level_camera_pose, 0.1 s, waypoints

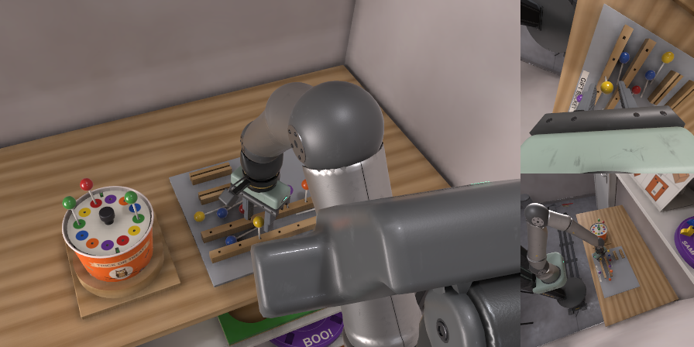R 22 852 651, 0 100 0, -80 0 60, 40. Camera 944, 2 74 67, 100 -3 0
R505713413500600500420500560040

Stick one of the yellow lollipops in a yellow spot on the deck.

R505714413500600500420500560000
